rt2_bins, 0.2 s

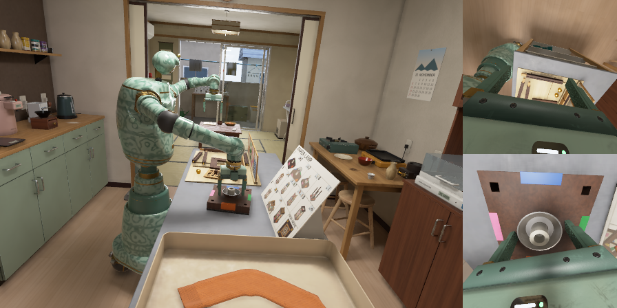R 503 -501 892, 0 0 -100, 99 13 0, 94. L 368 357 1122, 0 -1 -100, 100 -1 0, 110. Base. Camera 443 -1563 1405, 4 95 -30, 100 -2 7

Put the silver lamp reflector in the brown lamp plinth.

0 128 129 134 128 128 129 36 128 128 128 128 128 128 0 128 128 128
